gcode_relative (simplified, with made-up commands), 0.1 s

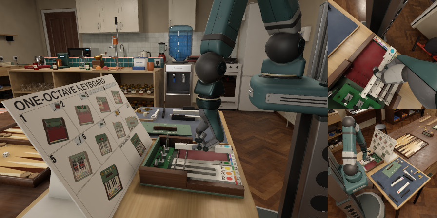R 293 308 70, 60 5 -80, -80 -6 -60, 0, tips 46 58 112, 21 47 122, 6 40 64. Base. Camera 176 827 341, 36 -89 -28, -93 -38 -1

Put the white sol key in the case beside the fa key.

G91 G1 X-0.3 Y0.0 Z-3.4
